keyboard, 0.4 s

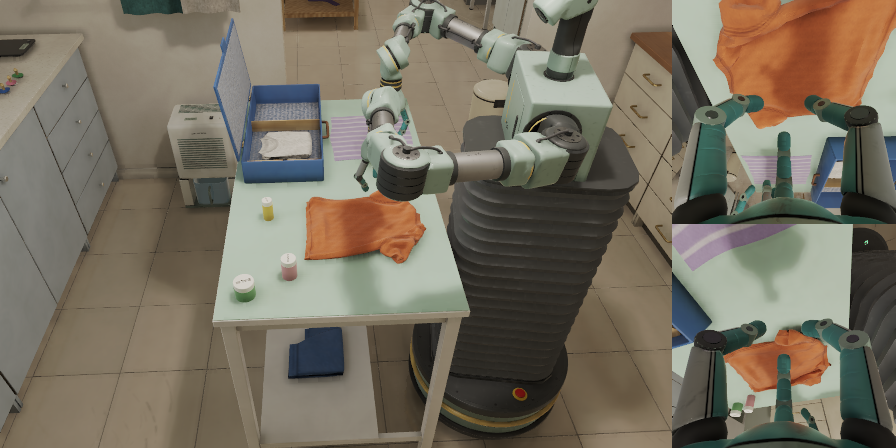R 148 859 1369, -1 100 -7, 71 -4 -71, 47, tips 0 -31 147, 27 16 147, -27 16 147. L 104 861 1145, 1 100 7, -86 4 -51, 53, tips 0 35 147, 30 -17 146, -30 -17 146. Base. Camera 1855, 0 66 75, 100 1 0

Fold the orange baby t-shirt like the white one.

R> f16 s28 q5 L> a53 f17 w25 e6 j1 z2
